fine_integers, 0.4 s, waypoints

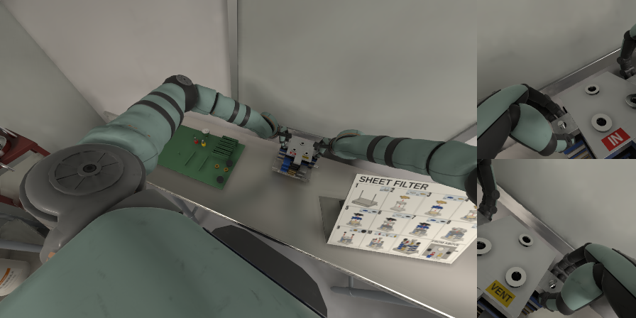R 595 -15 139, -4 16 -99, 99 16 -1, 23, tips 13 21 104, 17 56 105, 4 56 105. L 574 122 140, 7 -42 -91, -99 -15 -1, 23, tips 13 -20 104, 18 -55 105, 3 -56 105. Base. Head 33 54. Camera 58 41 674, 50 32 -81, 54 -84 0
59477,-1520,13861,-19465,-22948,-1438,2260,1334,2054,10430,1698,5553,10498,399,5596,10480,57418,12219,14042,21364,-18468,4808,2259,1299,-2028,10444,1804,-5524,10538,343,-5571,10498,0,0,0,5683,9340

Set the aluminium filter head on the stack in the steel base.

59338,-1573,12640,-19475,-22948,-1401,760,1339,3585,10021,1699,4570,10199,402,5112,10376,57278,12270,12784,21376,-18471,4776,691,1365,-3598,10026,1728,-4480,10245,351,-5120,10302,-4,-4,-1,5667,9340
